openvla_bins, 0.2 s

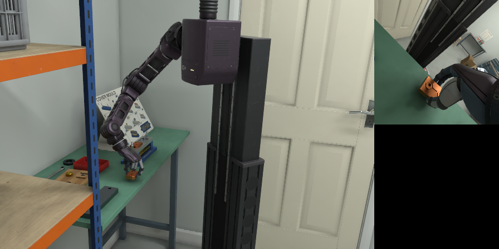R -225 199 1463, -8 96 27, 98 13 -17, 33, tips 13 17 104, 20 63 105, 5 62 106, -8 36 47, -18 35 43. Base. Camera 663, 4 -95 -30

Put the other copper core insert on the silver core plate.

128 119 136 124 151 141 58 128 128 128 128 128 128 128 128 128 128 128 128 128 128 128 128 128 128
